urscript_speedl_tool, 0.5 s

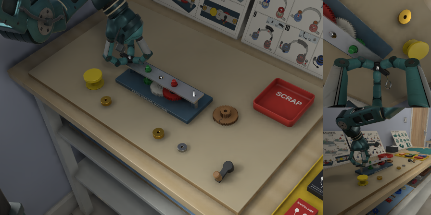R -159 830 961, 1 100 0, -85 0 53, 17, tips 0 -17 136, 15 9 136, -14 8 136. Base. Camera 894, -7 72 69, 100 9 0

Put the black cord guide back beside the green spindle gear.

speedl(in_tool([-0.001, 0.001, 0.002, 0.00, 0.00, 0.00]), a=5)
rq_move(221)
set_thumb([0.000, -0.005, 0.003])
set_index([0.012, 0.007, 0.006])
set_middle([-0.010, 0.007, 0.006])
set_base([0.000, 0.000, 0.000])
